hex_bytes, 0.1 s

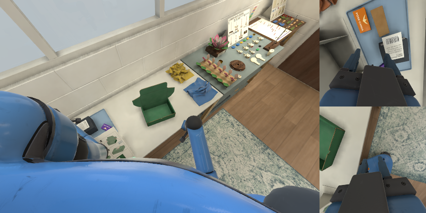R 185 778 273, 9 98 19, 90 0 -44, 32. L -571 784 249, -10 99 -11, -15 10 98, 72. Base. Head 13 60. Camera 962, 0 87 50, 100 0 0

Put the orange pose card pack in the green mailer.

800800800800800800A898EE78E89E8387C06E23D3800800800800800
